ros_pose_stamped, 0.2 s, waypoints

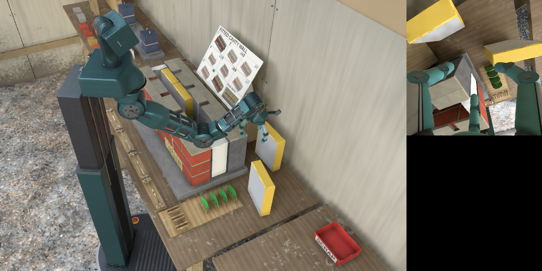R 586 150 1079, 2 -2 -100, -39 -92 1, 88, tips 0 -52 153, 45 26 152, -45 26 153. Base. Camera 441 -1121 2245, -5 73 -68, 100 8 0
pose: {position: {x: 0.5856, y: 0.1503, z: 1.0787}, orientation: {x: 0.980, y: -0.198, z: 0.012, w: 0.009}}
gripper: {position: 0.0875}
thumb: {thumb_x: 0.0000, thumb_y: -0.0525, thumb_z: 0.1525}
index: {index_x: 0.0449, index_y: 0.0259, index_z: 0.1522}
middle: {middle_x: -0.0449, middle_y: 0.0259, middle_z: 0.1529}
base: {forward: 0.0000, left: 0.0000, turn_left: 0.000}

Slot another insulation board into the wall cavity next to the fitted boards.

pose: {position: {x: 0.6013, y: 0.1025, z: 1.0576}, orientation: {x: 0.988, y: -0.155, z: 0.007, w: 0.005}}
gripper: {position: 0.0881}
thumb: {thumb_x: 0.0000, thumb_y: -0.0527, thumb_z: 0.1526}
index: {index_x: 0.0451, index_y: 0.0264, index_z: 0.1523}
middle: {middle_x: -0.0453, middle_y: 0.0258, middle_z: 0.1529}
base: {forward: -0.0003, left: 0.0000, turn_left: 0.000}
